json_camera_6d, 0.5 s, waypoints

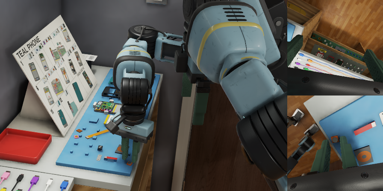R -39 173 1217, -7 89 45, -91 -24 34, 19. L 100 18 888, -7 89 45, 10 46 -88, 110. Base. Camera 744, 7 -89 -45
{"right": {"position": [-0.039, 0.173, 1.217], "rotation": [-0.412, 0.383, -0.827, -0.909, -0.242, 0.341], "gripper": 0.019}, "left": {"position": [0.100, 0.018, 0.888], "rotation": [0.992, 0.016, 0.122, 0.101, 0.456, -0.884], "gripper": 0.110}, "base": [0.000, 0.000, 0.000]}

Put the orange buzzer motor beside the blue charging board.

{"right": {"position": [-0.040, 0.188, 1.224], "rotation": [-0.412, 0.384, -0.827, -0.909, -0.241, 0.340], "gripper": 0.019}, "left": {"position": [0.100, 0.018, 0.888], "rotation": [0.992, 0.016, 0.122, 0.101, 0.456, -0.884], "gripper": 0.110}, "base": [0.000, 0.000, 0.000]}
